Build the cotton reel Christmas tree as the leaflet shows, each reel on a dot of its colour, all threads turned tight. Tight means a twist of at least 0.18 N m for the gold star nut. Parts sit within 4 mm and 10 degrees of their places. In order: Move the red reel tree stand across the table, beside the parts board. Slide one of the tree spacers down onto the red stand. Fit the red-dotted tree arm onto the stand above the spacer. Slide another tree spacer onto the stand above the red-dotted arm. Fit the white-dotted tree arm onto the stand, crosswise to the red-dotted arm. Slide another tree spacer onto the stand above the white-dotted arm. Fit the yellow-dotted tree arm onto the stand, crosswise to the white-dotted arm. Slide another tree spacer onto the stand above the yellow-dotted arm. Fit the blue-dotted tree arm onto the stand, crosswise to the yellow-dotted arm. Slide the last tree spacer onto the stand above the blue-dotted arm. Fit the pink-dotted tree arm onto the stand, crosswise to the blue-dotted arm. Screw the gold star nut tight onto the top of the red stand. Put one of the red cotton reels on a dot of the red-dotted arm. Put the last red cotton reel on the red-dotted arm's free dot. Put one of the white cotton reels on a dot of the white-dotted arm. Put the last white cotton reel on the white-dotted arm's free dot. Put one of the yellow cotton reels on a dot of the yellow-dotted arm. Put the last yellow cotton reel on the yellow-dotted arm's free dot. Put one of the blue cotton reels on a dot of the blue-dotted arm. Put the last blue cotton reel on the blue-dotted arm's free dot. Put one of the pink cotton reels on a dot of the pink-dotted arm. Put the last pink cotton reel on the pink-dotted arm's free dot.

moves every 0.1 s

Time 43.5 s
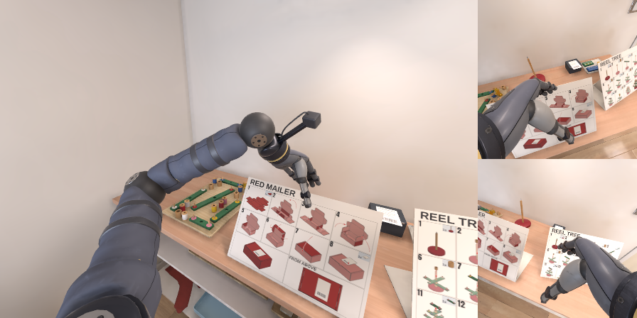C519 R610557298468590530552490585096t515488623i521606624m504606625r487607622l472604602e612525183 L544557354543587475450500413096t515512623i521394624m504394625r487393622l472396602e440555353 E550520

R498503493497504510500
R498502495498503507500
R499500497498502505500e499497499
hold
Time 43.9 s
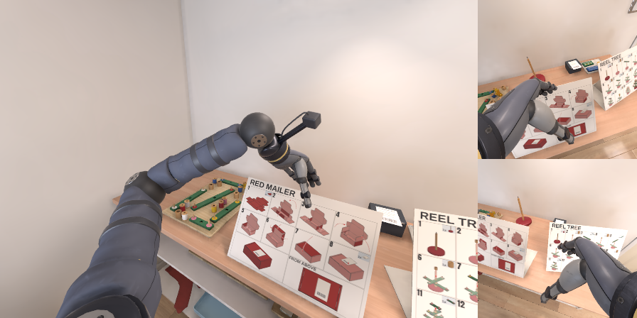C519 R609558296459587528557500582096t515488623i521606624m504606625r487607622l472604602e612526182 L544557354543587475450500413096t515512623i521394624m504394625r487393622l472396602e440555353 E550520

hold
hold
hold
B500500502
B500500507
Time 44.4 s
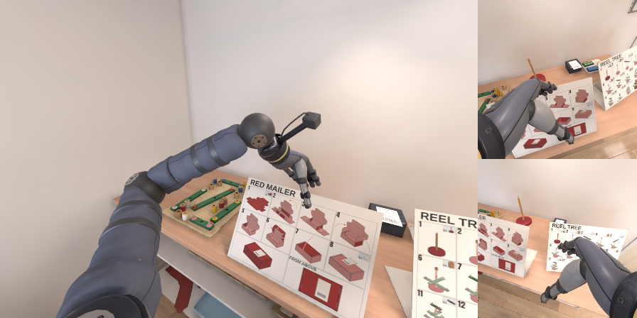C519 R609558296459587528557500582096t515488623i521606624m504606625r487607622l472604602e612525181 L544557354543587475450500413096t515512623i521394624m504394625r487393622l472396602e440555353 E550520

R499500500 B500500514
B500500523
B500500530
R499500501 L498500501 B500500537
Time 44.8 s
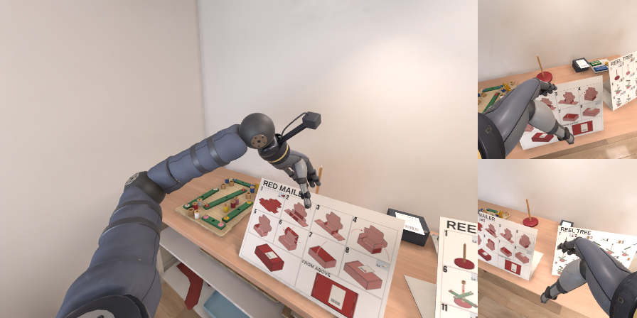C519 R608558296459587528557500582096t515488623i521606624m504606625r487607622l472604602e611525180 L543557354543587475450500413096t515512623i521394624m504394625r487393622l472396602e442555353 E550520

B500500543
B500500550
B500500555
B500500560
